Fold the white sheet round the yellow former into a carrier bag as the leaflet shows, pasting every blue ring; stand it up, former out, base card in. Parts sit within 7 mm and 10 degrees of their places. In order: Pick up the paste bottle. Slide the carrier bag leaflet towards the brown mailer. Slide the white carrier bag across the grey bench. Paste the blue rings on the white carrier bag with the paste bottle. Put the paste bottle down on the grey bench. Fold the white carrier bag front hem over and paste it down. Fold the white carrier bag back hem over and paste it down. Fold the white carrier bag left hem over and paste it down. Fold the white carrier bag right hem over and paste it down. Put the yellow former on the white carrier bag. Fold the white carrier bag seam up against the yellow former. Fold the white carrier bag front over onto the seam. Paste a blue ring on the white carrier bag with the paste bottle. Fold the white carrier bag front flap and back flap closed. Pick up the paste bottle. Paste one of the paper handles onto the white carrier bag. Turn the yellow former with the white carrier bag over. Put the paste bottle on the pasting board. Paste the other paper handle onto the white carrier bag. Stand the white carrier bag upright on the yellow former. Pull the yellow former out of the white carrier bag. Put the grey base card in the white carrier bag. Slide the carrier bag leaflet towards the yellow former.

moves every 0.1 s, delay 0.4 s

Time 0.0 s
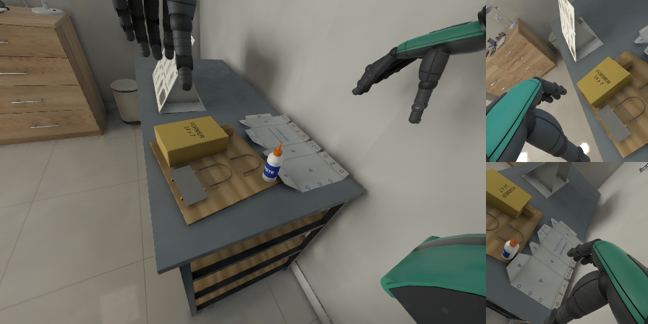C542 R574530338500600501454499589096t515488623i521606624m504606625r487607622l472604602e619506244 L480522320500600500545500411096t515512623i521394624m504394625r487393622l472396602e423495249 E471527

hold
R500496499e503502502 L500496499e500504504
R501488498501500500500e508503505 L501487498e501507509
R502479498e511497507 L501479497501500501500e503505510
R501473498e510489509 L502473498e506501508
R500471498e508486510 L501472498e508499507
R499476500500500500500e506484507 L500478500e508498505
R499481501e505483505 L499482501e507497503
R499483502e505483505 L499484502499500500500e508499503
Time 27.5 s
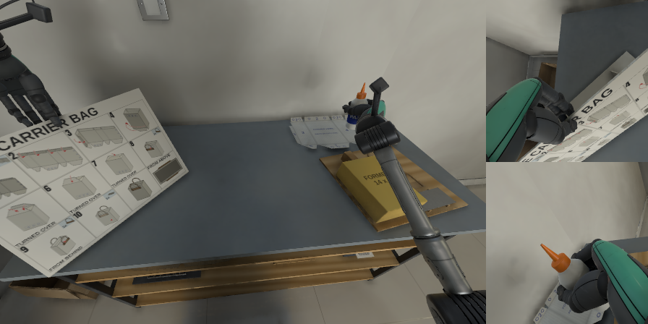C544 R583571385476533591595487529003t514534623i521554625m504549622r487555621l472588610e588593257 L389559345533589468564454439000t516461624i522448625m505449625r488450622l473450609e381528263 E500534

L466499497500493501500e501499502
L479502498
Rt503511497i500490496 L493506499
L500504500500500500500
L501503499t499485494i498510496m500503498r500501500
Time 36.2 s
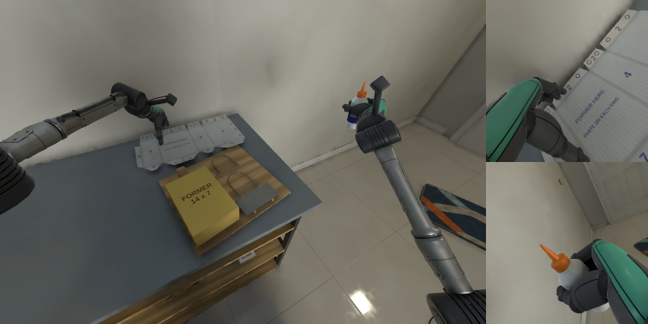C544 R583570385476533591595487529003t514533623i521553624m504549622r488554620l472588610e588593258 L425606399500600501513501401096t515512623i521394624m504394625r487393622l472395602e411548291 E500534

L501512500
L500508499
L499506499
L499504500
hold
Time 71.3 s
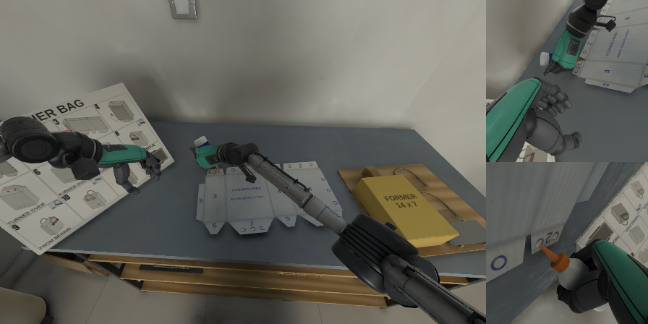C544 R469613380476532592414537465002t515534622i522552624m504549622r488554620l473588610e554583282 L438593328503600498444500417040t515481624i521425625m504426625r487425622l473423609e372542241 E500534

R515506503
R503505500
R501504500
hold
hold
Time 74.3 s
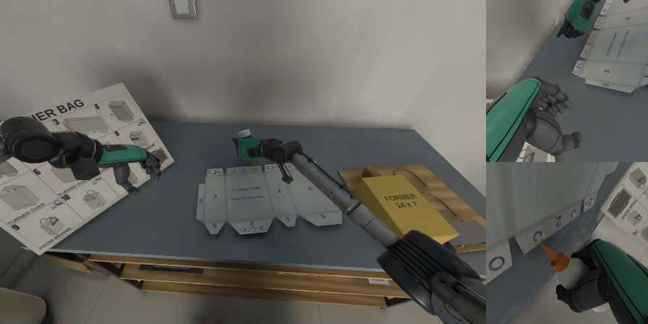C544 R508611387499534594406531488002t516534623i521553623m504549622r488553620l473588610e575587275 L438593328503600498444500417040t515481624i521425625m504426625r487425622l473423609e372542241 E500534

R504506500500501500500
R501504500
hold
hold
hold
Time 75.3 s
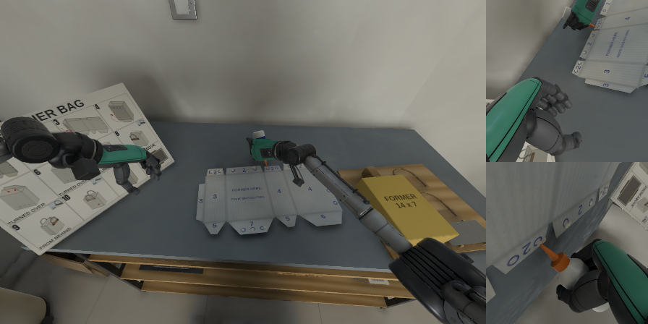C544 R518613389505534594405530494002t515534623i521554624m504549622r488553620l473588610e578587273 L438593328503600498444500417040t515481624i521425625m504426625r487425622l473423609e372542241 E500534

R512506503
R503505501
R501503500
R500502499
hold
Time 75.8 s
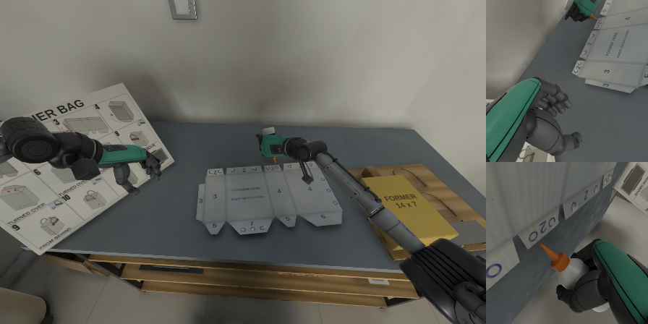C544 R528612391509535593404529499002t515534623i521554624m504549622r488553620l473588610e582586272 L438593328503600498444500417040t515481624i521425625m504426625r487425622l473423609e372542241 E500534

hold
hold
R501494500
R506490500500501500500
R522492503500505501500
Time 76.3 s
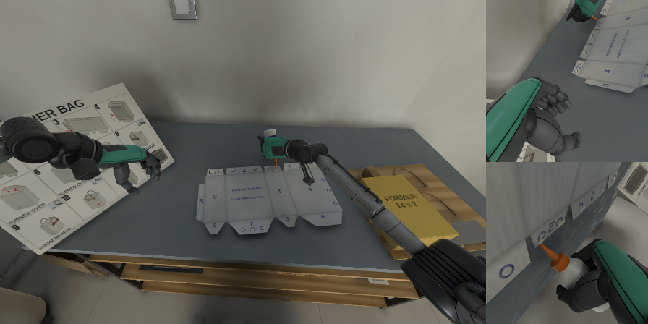C544 R529614391509535593404529499002t515534623i521554624m504549622r488553620l473588610e582586272 L438593328503600498444500417040t515481624i521425625m504426625r487425622l473423609e372542241 E500534

R536499505499509502500
R530504505
R515507502500503501500
R504505500
R500503500
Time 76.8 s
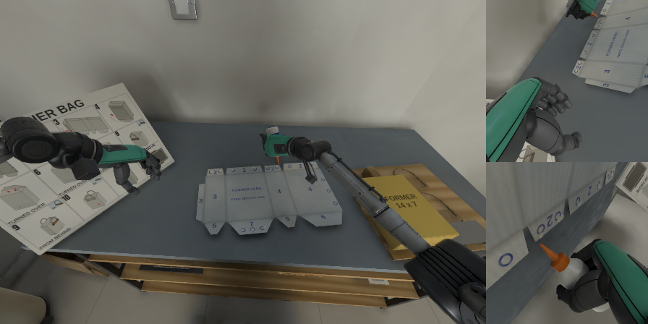C544 R535611392513535593404528503002t515534623i521554624m504549622r488553620l473588610e585586271 L438593328503600498444500417040t515481624i521425625m504426625r487425622l473423609e372542241 E500534

R499501500
hold
hold
hold
R500500500
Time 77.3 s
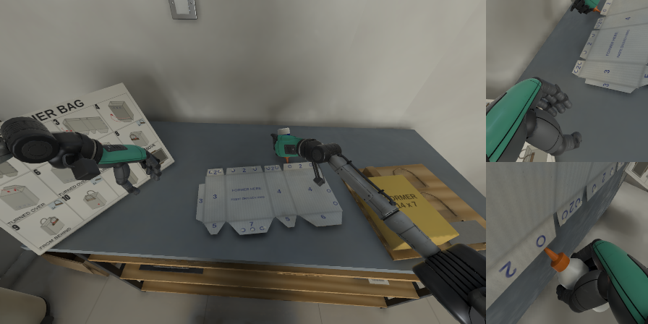C544 R541614393517535592404527508002t515534623i521554624m504549622r488553620l473588610e586586270 L438593328503600498444500417040t515481624i521425625m504426625r487425622l473423609e372542241 E500534

R500501500
hold
hold
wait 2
R500501500
hold
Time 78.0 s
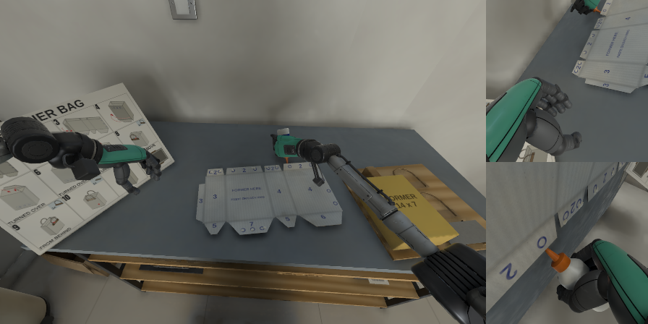C544 R541614393517536592404527507002t515534623i521553624m504549622r488554621l473588610e585586270 L438593328503600498444500417040t515481624i521425625m504426625r487425622l473423609e372542241 E500534

R500501499
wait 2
R503495500
R509491501
R522491503500504501500
R535494505500508501500e508500495
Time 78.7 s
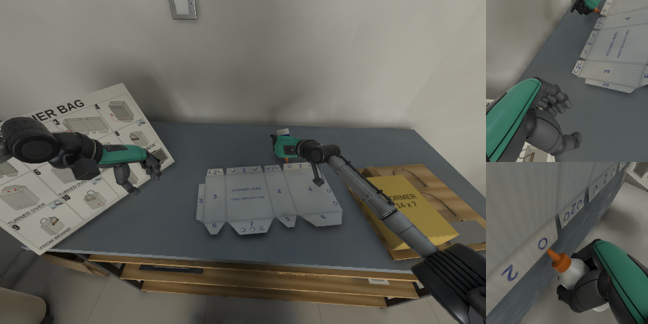C544 R541614393517536592404527507002t515534623i521553624m504549622r488554621l473588610e585586270 L438593328503600498444500417040t515481624i521425625m504426625r487425622l473423609e372542241 E500534

R541497505500509502500e508500494
R539498504500509502500
R529501503500506501500
R515506501
R506505501
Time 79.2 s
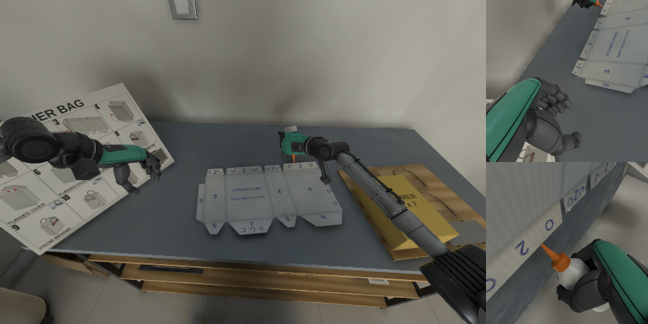C544 R552612394523536590404526514002t515534623i521553624m504549622r488553620l473588610e589585268 L438593328503600498444500417040t515481624i521425625m504426625r487425622l473423609e372542241 E500534

R502503500
R500501500
hold
hold
R499500499
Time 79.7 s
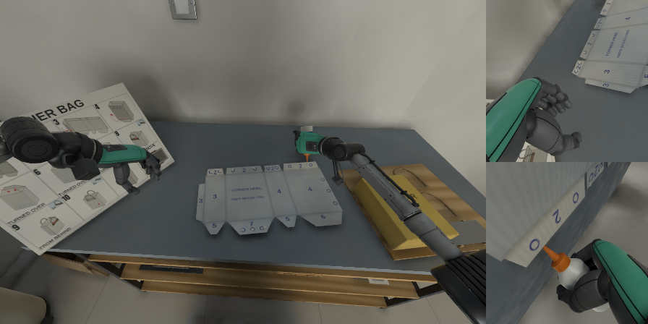C544 R563613395529537588405524521002t515534623i521553624m504549622r488553620l473588610e591584268 L438593328503600498444500417040t515481624i521425625m504426625r487425622l473423609e372542241 E500534

hold
R500501500
R500500500
hold
hold
hold
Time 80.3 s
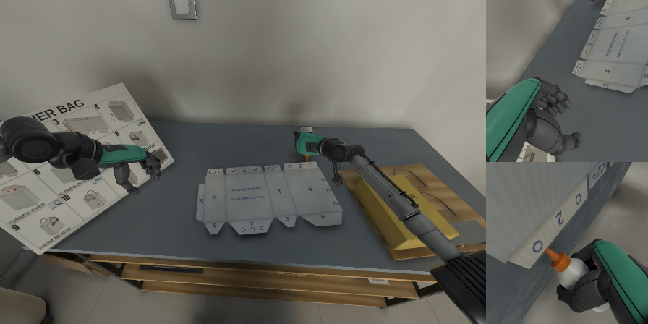C544 R562614395529537588405524521002t515534623i521553624m504549622r488553620l473588610e591584268 L438593328503600498444500417040t515481624i521425625m504426625r487425622l473423609e372542241 E500534

R500501500
hold
hold
hold
R501495497
R504492493
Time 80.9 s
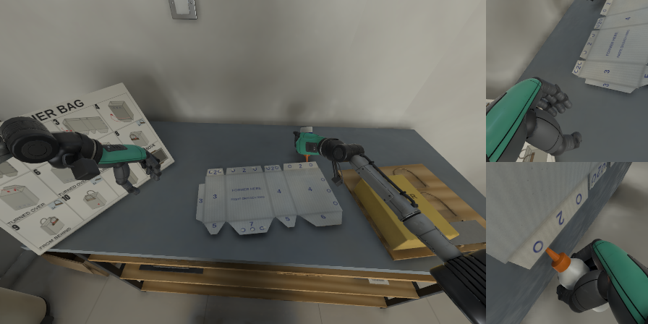C544 R562614395529537588405524521002t515534623i521553624m504549622r488554620l473588610e591584268 L438593328503600498444500417040t515481624i521425625m504426625r487425622l473423609e372542241 E500534

R509493484500501500500
R513497475500502501500
R516500470500503501500
R515501471
R511504479500501500500
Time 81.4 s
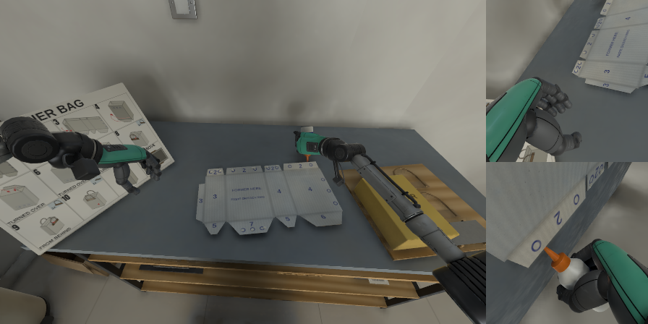C544 R564612392529537588405524521002t515534623i521553624m504549622r488553620l473588610e594585265 L438593328503600498444500417040t515481624i521425625m504426625r487425622l473423609e372542241 E500534

R506507488500501500500
R502506496
R501503499
hold
R500502499
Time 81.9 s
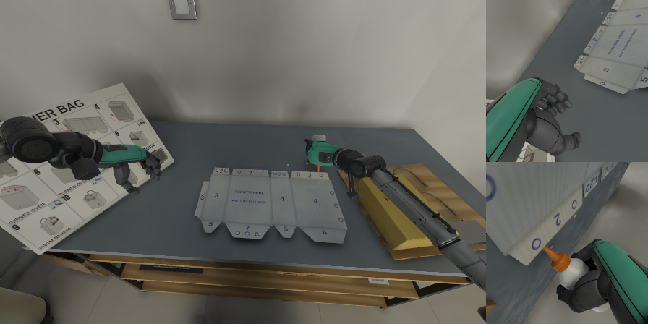C544 R570614380531537587406524524002t515534623i521553624m504549622r488553620l473588610e601586253 L438593328503600498444500417040t515481624i521425625m504426625r487425622l473423609e372542241 E500534

hold
hold
R500501500
hold
R500501500
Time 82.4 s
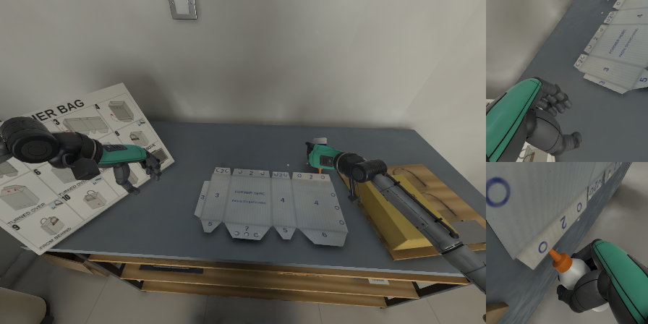C544 R570615379532538587406524524002t515534623i521552624m504549622r488554621l473588610e601586253 L438593328503600498444500417040t515481624i521425625m504426625r487425622l473423609e372542241 E500534

Rt503510497r500496498
hold
hold
R500501500
hold
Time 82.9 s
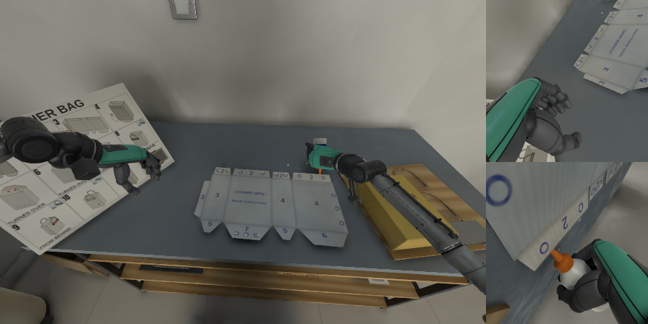C544 R570616379532538587406524524001t515534623i521551623m504549622r488554621l473588610e601586253 L438593328503600498444500417040t515481624i521425625m504426625r487425622l473423609e372542241 E500534

R500501500
hold
hold
R500495498
R501490493
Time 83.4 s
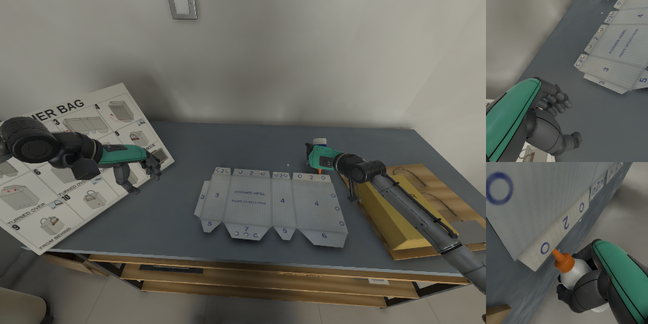C544 R571616379532538587406524524000t515535622i521551623m504549622r488553620l473588610e601586253 L438593328503600498444500417040t515481624i521425625m504426625r487425622l473423609e372542241 E500534

R504490479
R506493466t500509498e515499469
R505499471
R502504486
R500505497
R500504500
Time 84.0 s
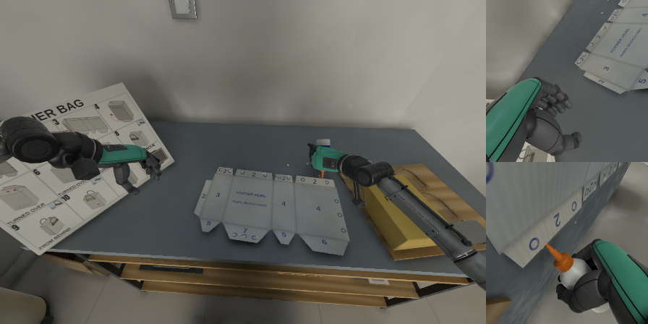C544 R572613369531538587406524524000t516535622i521551623m504549622r488552620l473588610e605585245 L438593328503600498444500417040t515481624i521425625m504426625r487425622l473423609e372542241 E500534

hold
hold
hold
R500500500
R500501500
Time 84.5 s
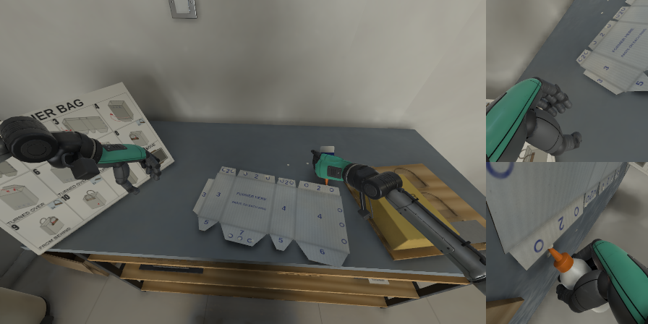C544 R572615367532537587406524524001t516534623i521551623m504549622r488552620l473588610e606585242 L438593327503600498444500417040t515481624i521425625m504426625r487425622l473423609e372542241 E500534

Rt500510497i500496498
hold
Rt500511497i499495499m500499500
hold
hold
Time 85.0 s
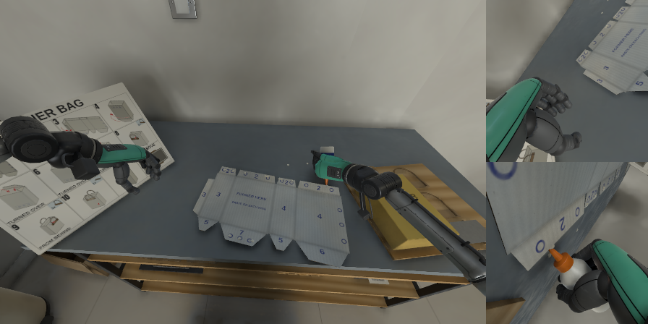C544 R572615367532537587406524524000t516534623i521551623m504549622r488552620l473588610e606585242 L438593327503600498444500417040t515481624i521425625m504426625r487425622l473423609e372542241 E500534

R500500500i500492497
R500501500
hold
Ri499494498
hold
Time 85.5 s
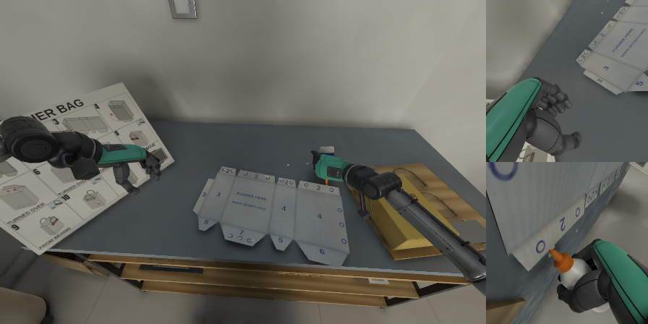C544 R572615367532537587406524524000t515535622i521552624m504548622r488552620l473588610e606585242 L438593328503600498444500417040t515481624i521425625m504426625r487425622l473423609e372542241 E500534

hold
R500495497
R501490493
R504490478
R506494466
R504500472
R502504486
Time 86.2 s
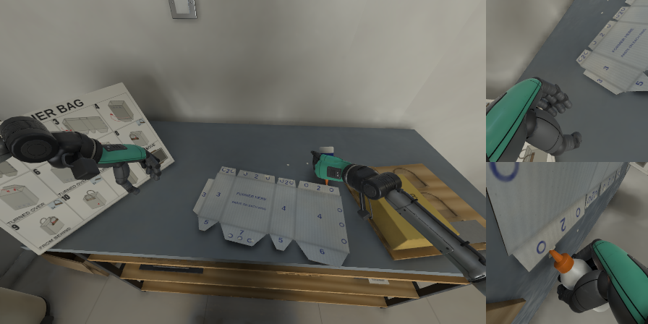C544 R572614366532538587406524524000t514535622i521551624m504548622r488553620l473588610e607585241 L438593327503600498444500417040t515481624i521425625m504426625r487425622l473423609e372542241 E500534

R501505497
R500504500
hold
hold
hold
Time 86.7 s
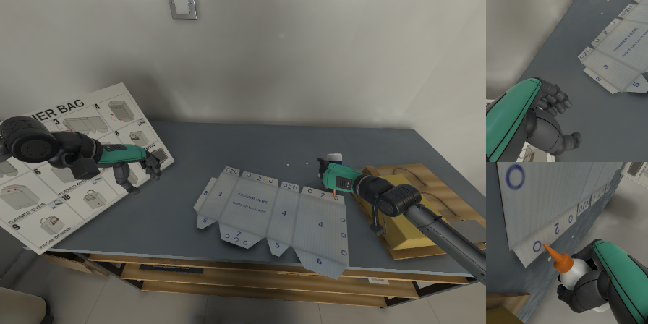C544 R574614356531537587406523524000t514535622i521551624m504548622r488552620l473588610e611582231 L438593328503600498444500417040t515481624i521425625m504426625r487425622l473423609e372542241 E500534

R500492500
R500484500
R500477500
R500476499e503495501
R500484500
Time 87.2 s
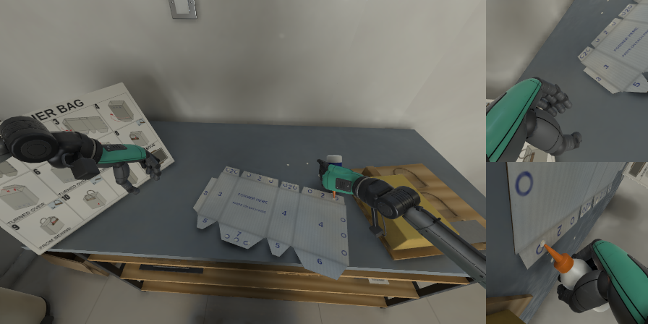C544 R574614356531537587406524524000t514535622i521551624m504548622r488553620l473588610e611582231 L438593328503600498444500417040t515481624i521425625m504426625r487425622l473423609e372542241 E500534

hold
R500499500
hold
L504500500t500503500i500498500m500497500r500497500l500497500
L523503500500503500500t500508500i500492500m500492500r500492500l500492500
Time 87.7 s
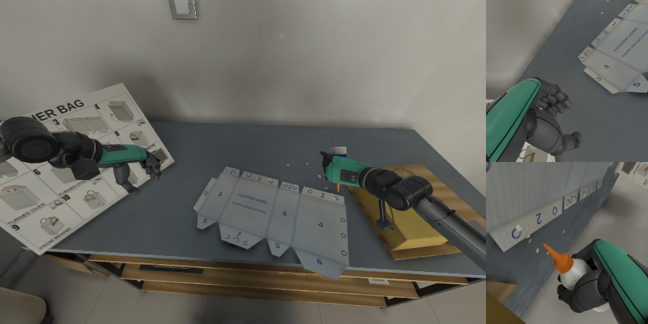C544 R574605356532537587406524524000t514535622i521551624m504548622r488552620l473588610e613580232 L438593328503600498444500417040t515481624i521425625m504426625r487425622l473423609e372542241 E500534

L545507501500506500500t500513500i500487500m500487500r500487500l500487500
L557509502500507500500t500516500i500484500m500484500r500484500l500486498
L559509502501507500500t500518500i500484500m500483500r500483500l500487496e520525539
L558509502501507501500t500518499i500484499m500483500r500486500l500488494e524523540
Rt502511497i499493497r500499500 L557509502501507501500t500512498i500488498m500487499r500488499l500491495e528522539
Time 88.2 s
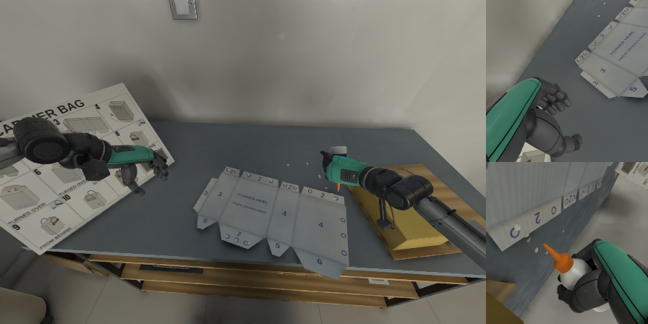C544 R574605356532537587406524524000t514535622i521551624m504548622r488552620l473588610e613580232 L448595328503600498440500420056t515488625i521417626m504418625r487417622l472414609e374547247 E500534

L557509501501506500500m500493500e532522537
L558509501502507500500e535520534
L557510501501507500500t500501500r500499500l499496498e538518532
Rr500497499 L557508502501507500500e540515530
L557509501501507500500e543513528
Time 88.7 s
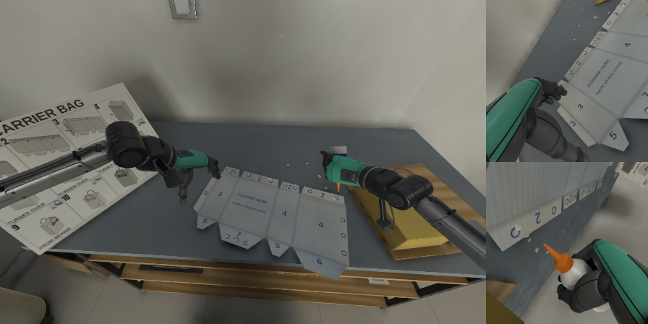C544 R574605356532537587406524524000t515535622i520550623m504548622r488553620l473588610e613580232 L478600329501600498431500428096t515511623i521395624m504394625r487394621l473399604e388559268 E500534

L554508501501506500500e541510523
L534505501501504499500
L512501500
hold
hold
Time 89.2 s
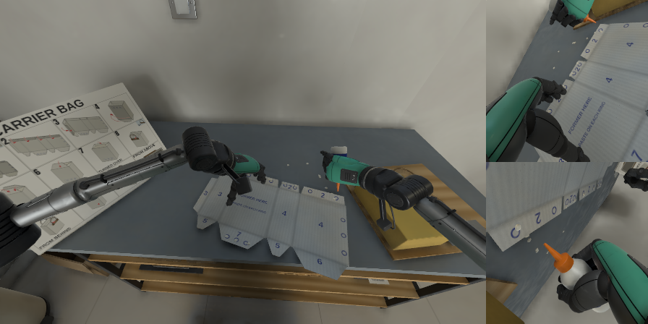C544 R574605356532537587406524524000t515535622i520550623m504548622r488552620l472588610e613580232 L508605329500600499422500437096t515512623i521394624m504394626r487393621l472396602e410567284 E500534

hold
hold
L500500501
hold
hold
